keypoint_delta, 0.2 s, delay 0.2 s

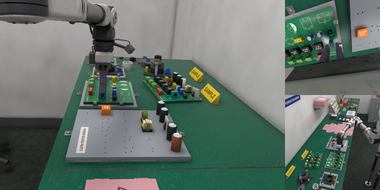R -112 289 863, 0 100 0, 10 0 -99, 20. Base. Camera 342, 2 34 94, 100 -7 0

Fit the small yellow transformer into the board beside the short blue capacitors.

R547497441523501508475501490 B500500500
